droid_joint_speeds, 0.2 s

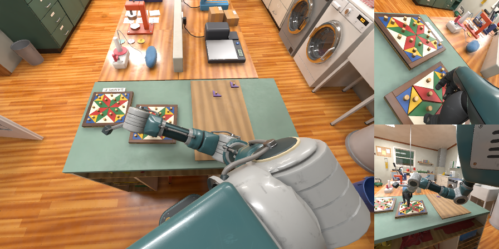R joints 21 18 -42 108 -2 -89 52, 508 -36 87, -1 -1 -100, 99 -16 -1, 34, tips 15 13 125, 15 81 126, 6 43 74, -9 41 65, -21 39 59. Torso joints 851. Base. Head -32 60. Camera 110 -37 695, 42 -26 -87, -52 -85 0

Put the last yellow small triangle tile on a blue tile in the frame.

[-0.22, 0.42, 0.27, 0.44, 0.25, -0.01, -0.11, 0.63, 0.000, 0.000, 0.000, 0.000, 0.000, 0.000, 0.000, 0.000, 0.000, 0.000, 0.000, 0.000, 0.000, 0.000, 0.000, 0.000, 0.000, 0.000, 0.00, 0.00, 0.00]
